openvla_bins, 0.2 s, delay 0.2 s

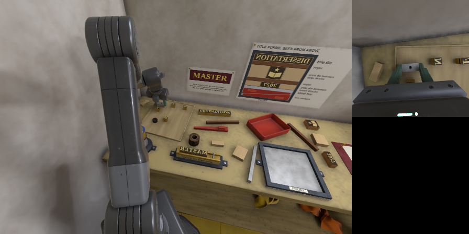R -88 -83 927, 9 45 89, 97 18 -19, 45. Camera 605, 0 -73 -68

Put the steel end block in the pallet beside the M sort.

128 126 126 128 128 128 138
